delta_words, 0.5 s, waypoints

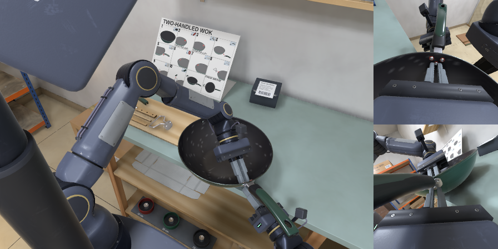R 191 691 461, -48 -8 88, 78 41 46, 7. L 180 679 495, 31 55 -78, -92 -4 -40, 8. Base. Camera 746, 0 67 74, 100 0 0

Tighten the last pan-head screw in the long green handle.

R left 1 up 1 tipnear 3 ccw 3 tipleft 8 close 3 L right 1 up 1 away 1 tipaway 9 cw 9 tipright 21 close 2
